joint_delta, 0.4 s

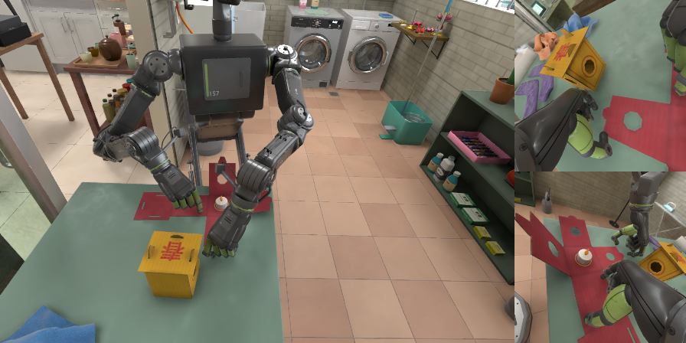R joints 20 39 -16 121 57 -84 7, 419 -179 15, -9 14 -99, 83 56 0, 52, tips 16 1 125, 15 92 125, 6 43 74, -10 40 67, -22 39 60. L joints 73 -7 -65 42 67 -66 -15, 592 -100 9, -8 11 -99, -53 84 14, 29, tips 16 -16 107, 16 -77 108, 6 -44 75, -10 -40 66, -21 -39 60. Torso joints 332. Base. Camera 1010 -165 619, -73 24 -64, 26 96 6

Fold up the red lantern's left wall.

R482500504499496519490485t499504501m500500500r500499500l500500500 L496521456529524522525501t500500500i500500500m500500500r500500500l500500500 T501 B500500500
